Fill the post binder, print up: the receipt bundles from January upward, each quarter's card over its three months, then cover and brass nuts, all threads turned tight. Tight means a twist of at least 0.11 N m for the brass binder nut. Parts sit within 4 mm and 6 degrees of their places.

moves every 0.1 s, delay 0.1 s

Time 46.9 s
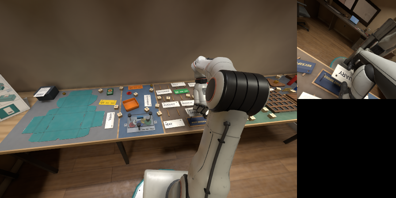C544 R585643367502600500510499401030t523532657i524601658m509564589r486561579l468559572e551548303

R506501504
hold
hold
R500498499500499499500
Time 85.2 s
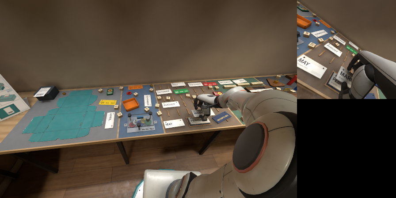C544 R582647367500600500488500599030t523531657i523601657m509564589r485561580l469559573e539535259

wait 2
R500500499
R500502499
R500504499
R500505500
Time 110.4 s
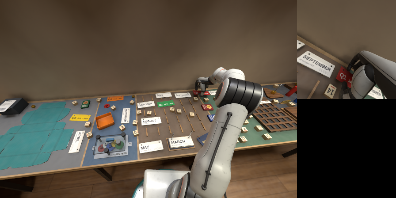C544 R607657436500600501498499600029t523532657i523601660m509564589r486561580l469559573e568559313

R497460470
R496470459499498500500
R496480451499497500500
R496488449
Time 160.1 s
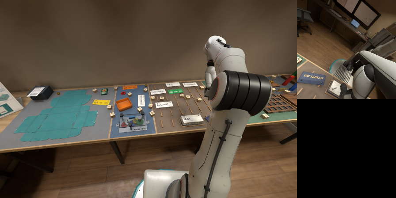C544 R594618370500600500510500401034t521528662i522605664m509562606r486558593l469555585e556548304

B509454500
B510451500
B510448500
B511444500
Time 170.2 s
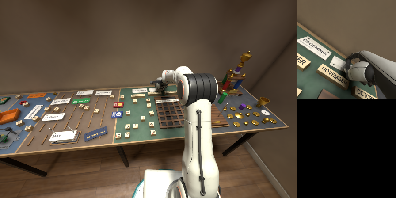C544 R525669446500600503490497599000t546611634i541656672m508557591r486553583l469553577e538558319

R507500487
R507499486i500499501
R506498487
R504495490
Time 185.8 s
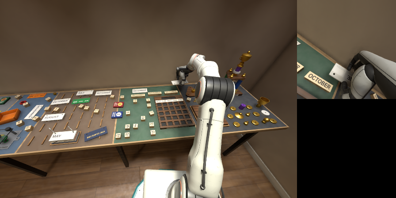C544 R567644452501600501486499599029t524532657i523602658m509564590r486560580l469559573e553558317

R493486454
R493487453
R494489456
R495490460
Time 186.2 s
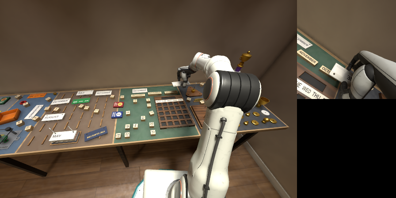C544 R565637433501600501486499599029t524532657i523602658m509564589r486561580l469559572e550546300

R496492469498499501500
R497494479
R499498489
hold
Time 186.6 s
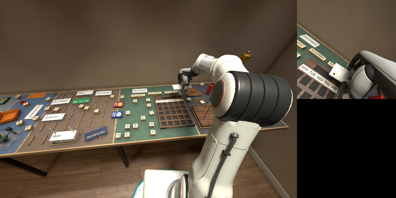C544 R563634421500600501486499599029t524532657i523602658m509564589r486561580l469559572e548542291

hold
hold
hold
B500503500
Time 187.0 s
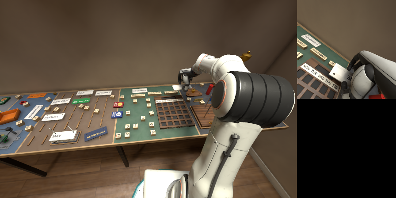C544 R563634421500600500486500599029t524532657i523602658m509564589r486561580l469559572e548542292

B499507500
B499512500
B499517500
R499499499 B499523500
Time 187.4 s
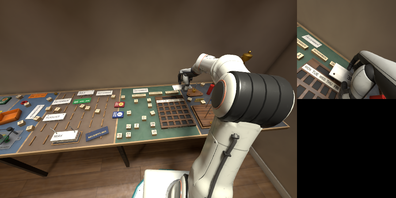C544 R563634421499600500486500599029t524532657i523602658m509564589r486561580l469559572e547542292

B498527500
B497532500
B497536501
B497540501
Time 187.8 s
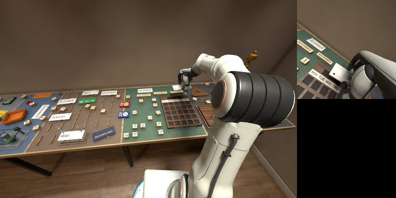C544 R563634421500600500486500599029t524532657i523602658m509564589r486561580l469559572e546542292

B497545500
B497549500
B496552501
B496556501
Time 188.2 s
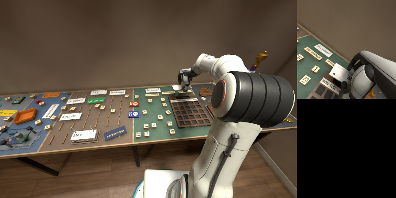C544 R563634421500600500486500599029t524532657i523602658m509564589r486561580l469559572e545542292

B496560500
B496561500
B495564501
B495566501
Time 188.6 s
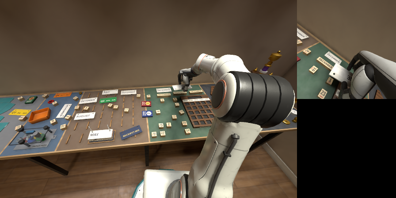C544 R563634421500600500486500599029t524532657i523602658m509564589r486561580l469559572e545542292

B495570500
B495570500
B495572501
B494574501
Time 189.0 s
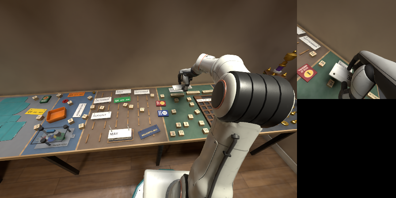C544 R563635421500600500486500599029t524532657i523602658m509564589r486561580l469559572e544542292

B494572501
B495574500
B495574500
B495573501
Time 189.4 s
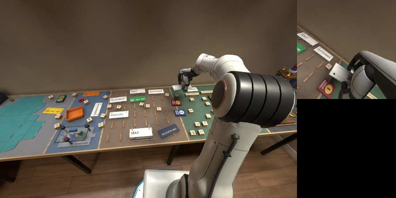C544 R563634421500600500486500599029t524532657i523602658m509564589r486561580l469559572e544542292

B495572501
B495572501
B495570500
B495568500
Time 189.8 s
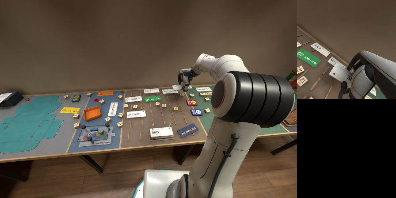C544 R563634421500600500486500599029t524532657i523602658m509564589r486561580l469559572e544542292

B495565501
B495564501
B495562500
B496557500
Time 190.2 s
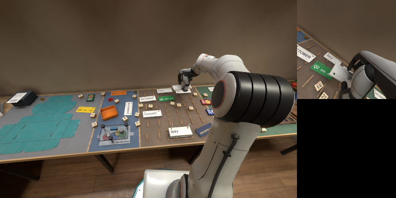C544 R563634421500600500486500599029t524532657i523602658m509564589r486561580l469559572e545542292

B496553501
B496551501
B497547500
B497543500
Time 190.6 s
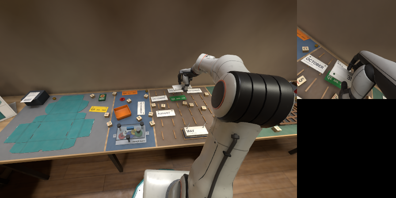C544 R563634421500600500486500599029t524532657i523602658m509564589r486561580l469559572e546542292

B497539500
B498534501
B498530501
B498525500
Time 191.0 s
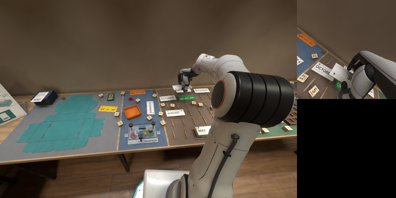C544 R563634421500600500486500599029t524532657i523602658m509564589r486561580l469559572e547542292

Rt499508497 B498520500
B499515500
B500510500
B500505500
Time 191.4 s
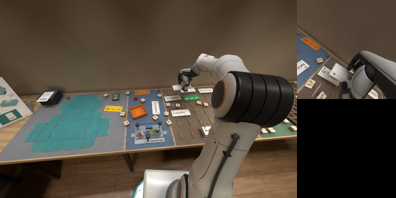C544 R563634421500600500486500599029t523532656i523602658m509564589r486561580l469559572e548542292

hold
hold
hold
hold
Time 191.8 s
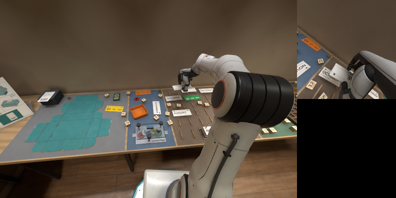C544 R563634421500600500486500599029t523532656i523602658m509564589r486561580l469559572e548542292

R502499492500507500500
R504499484500515500500
R505498479500520500500
R507498478500522500500
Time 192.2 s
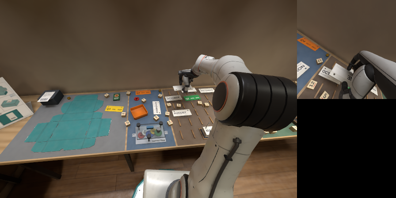C544 R564634416499600500501500600029t523532656i523602658m509564589r486561580l469559572e546539285

R507499478500522499500
R506499477500523499500
R506498477499523499500
R507498477499523499500
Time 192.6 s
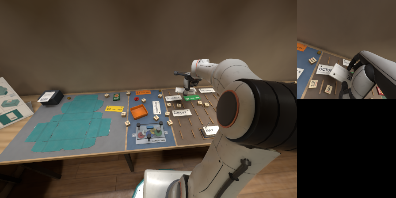C544 R567634407499600501535500594029t523532656i523602658m509564589r486561580l469559572e543537276

R508499475499526499500
R509499472499528499500
R510499469499531499500
R511499467499534499500
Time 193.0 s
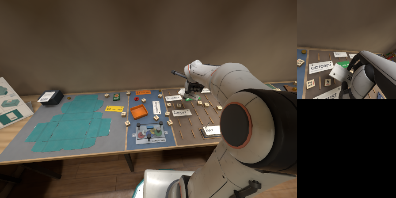C544 R571634396499600501569500573029t523532656i523602658m509564589r486561580l469559572e541536269

R512499466498536499500
R511499465498537499500
R511499465498537499500
R511499465498536500500
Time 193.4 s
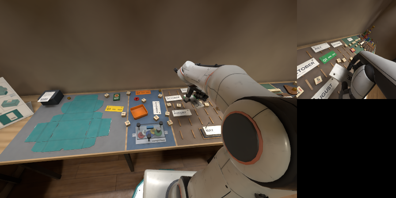C544 R575634381499600502597500526029t523532656i523602658m509564589r486561580l469559572e540536268

R511500466498535500500
R511500465497536500500
R511499466497536500500
R512499465498536500500
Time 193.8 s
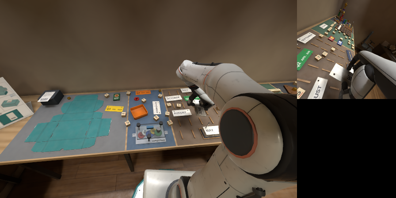C544 R580633366500600502596501472029t523532656i523602658m509564589r486561579l469559572e541536271

R511500465498536500500
R511499464498537501500
R511499465498536501500
R511499466498535500500
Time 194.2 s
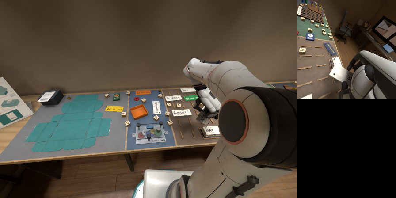C544 R585633351500600502567502426029t523532656i523602658m509564589r486561579l469559572e543536274

R510500466498535500500
R509500468498533501500
R508499473498528501500
R506499481499520500500
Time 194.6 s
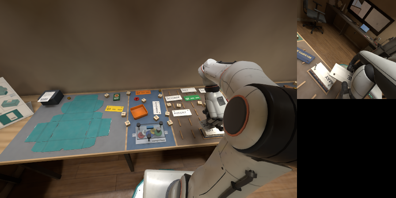C544 R589633337500600501523501403029t523532656i523602658m509564589r486561579l469559572e545537274

R504500488499512500500
R501500495
R500500499499501500500
hold
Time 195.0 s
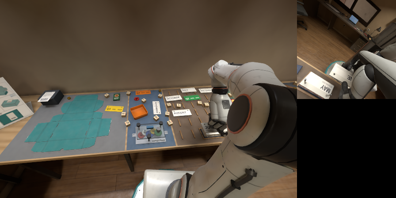C544 R591633333500600501509501400029t523532656i523602658m509564589r486561579l469559572e546537274

hold
Rt501508498
hold
hold
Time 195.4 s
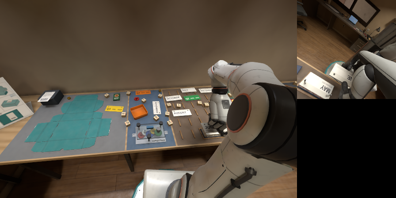C544 R591633333500600500508500400029t523532656i523602658m509564589r486561579l469559572e546537274

R504504504500500499500
R509510510499500498500
R514515515499500497500
R517517518499500496500
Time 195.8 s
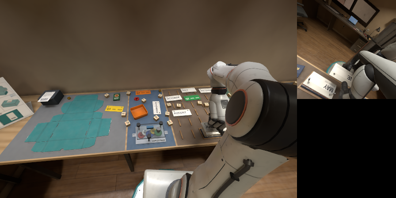C544 R594637337503600499508499400029t523532656i523602658m509564589r486561579l469559572e548538280

R516514516
R514511514500500498500
R512506511501500498500
R510503509
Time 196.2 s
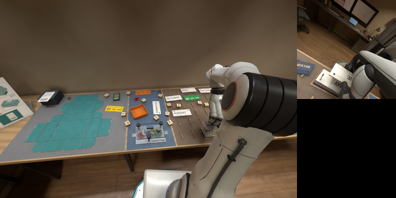C544 R601643344506600497508497400029t523532656i523602658m509564589r486561579l469559572e552541289

R506501505
hold
hold
hold
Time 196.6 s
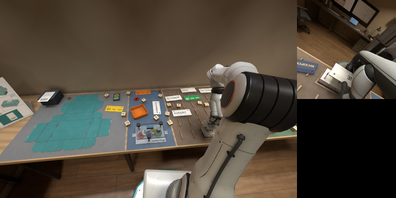C544 R602643345506600498508498400029t523532656i523602658m509564589r486561579l469559572e553542290

hold
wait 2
R501499500
R503499501
R505499501
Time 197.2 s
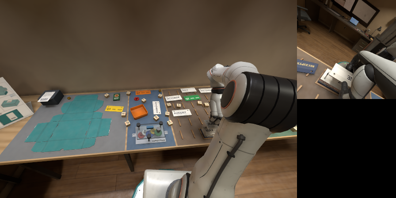C544 R603643346507600498508498400029t523532656i523602658m509564589r486561579l469559572e553542291

R506499500
R506499500500500501500
R505499501
R505499501
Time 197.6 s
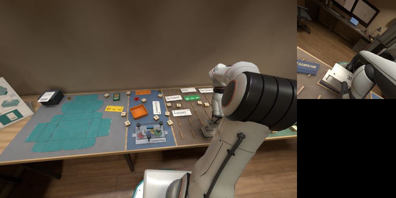C544 R605643346505600498508498400029t523532656i523602658m509564589r486561579l469559572e554543292

R506499500
R506500500
R504501500
R502502499500500500500
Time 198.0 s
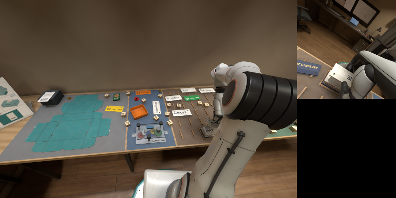C544 R608643346505600498508498400029t523532656i523602658m509564589r486561579l469559572e555543293

R500502498
R499503497
R499504498
R499504499
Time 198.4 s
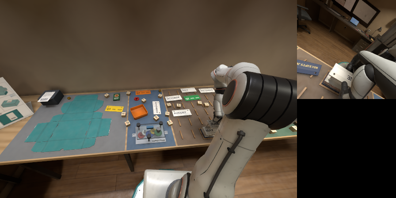C544 R608645346505600498508498400029t523532656i523602658m509564589r486561579l469559572e555543293

R499503500
R499503500
R500502499
R500501499
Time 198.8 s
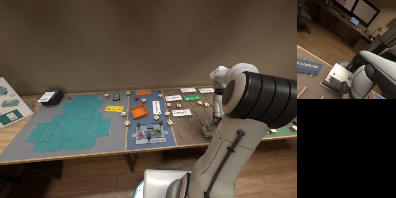C544 R608647346505600498508497400029t523532656i523602658m509564589r486561579l469559572e556543293

hold
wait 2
R500501499
R500503499500500501500
R500505499
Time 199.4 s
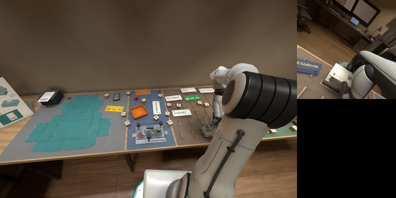C544 R608647346505600498508498400029t523532656i523602658m509564589r486561579l469559572e556544294

R500505500
R500504500
hold
R499499499
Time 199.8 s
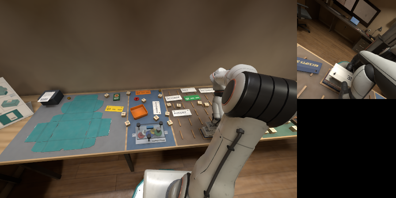C544 R608649346504600498508497400029t523532656i523602658m509564589r486561579l469559572e556544294

hold
hold
R500502499
R500505499
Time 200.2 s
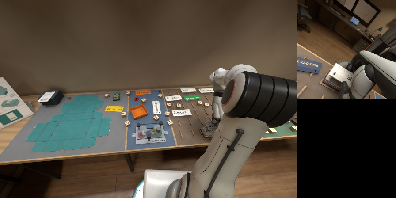C544 R607649346505600498508498400029t523532656i523602658m509564589r486561579l469559572e556544294

R500510499
R500515499
R500516499
R500514499
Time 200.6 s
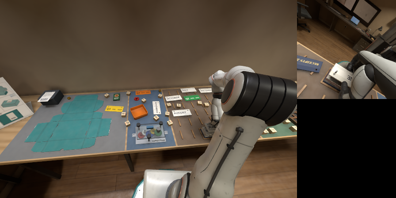C544 R608655346505600498508497400029t523532656i523602658m509564589r486561579l469559572e557545297

R499511500
R500507500
R500504499
R500502499
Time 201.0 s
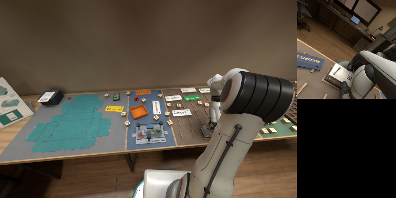C544 R608660346505600498508497400029t523532656i523602658m509564589r486561579l469559572e558546298

R500501499
R500501499
hold
hold
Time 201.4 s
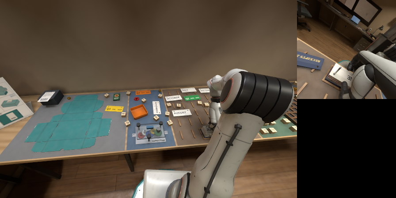C544 R608660346505600498508497400029t523532656i523602658m509564589r486561579l469559572e558546298

Ri501493498
R499498499t500504499i500497499
Rt500500501i500500501
R500498500t499499502i499501502
R500497500t498498503i499502504
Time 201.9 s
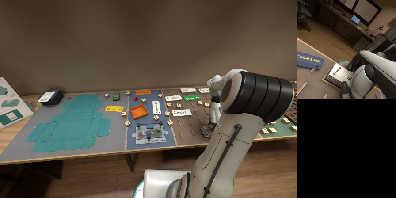C544 R608660346505600498508498400030t523532657i523603659m509564589r486561579l469559572e558546298

R500495499t498498503i499502504m500499503r500499502l500499502
R500493499t499498502m500499508r500499505l500498505
R500486500m500498510r500498505l500498504
R500476500501500501500t500498501m500499510r500498509l501498507
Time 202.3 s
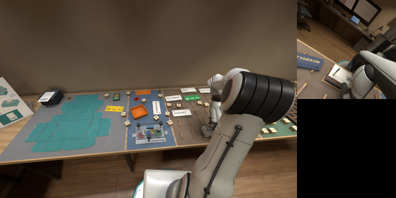C544 R608657346504600498508498400032t521530660i522605663m509562597r486559584l469557576e557545297

R500464499501500502500t500498501m500500508r500499506l501500505
R501457500501499503500r499500505l501500504
R501462509501489503500t501499501r500500503l500500502
R501473519500477502500m500500501r500500503l500500502
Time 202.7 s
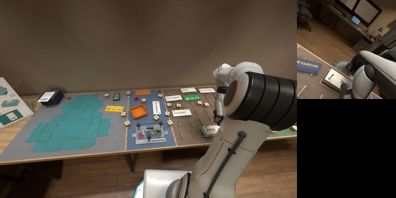C544 R608640348500600501514500401034t521528662i522605663m509562605r486558591l469557582e555542291

R500486526499470500500l500500502
R501496529500466499500r500499502l501499502
R501500530500465500500
R500499530501466500500
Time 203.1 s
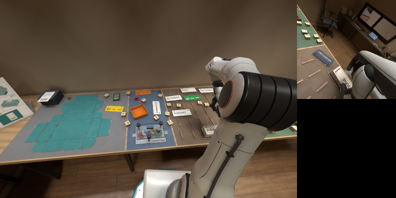C544 R608637360499600499560500420035t522528662i522605663m509562605r486557594l470556584e551542291

R500500530501465499500
R500500529501465499500
R500499530502465500500
R500499530502465500500
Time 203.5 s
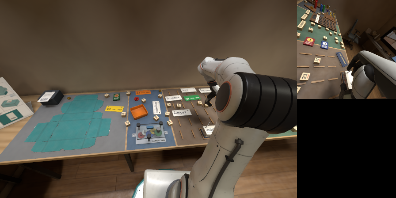C544 R608637373499600499592500461035t522528662i522605663m509562605r486557594l470556584e548540287

R500499530502465500500
R500499529502465499500
R500500529502465500500
R499500529502465500500
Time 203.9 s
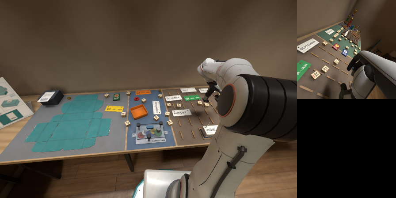C544 R608637387500600498599501515035t522528662i522605663m509562605r486557594l470556584e547539284

R500500530502465500500
R500502529502465500500
R501504527502468501500
R501505525503471501500
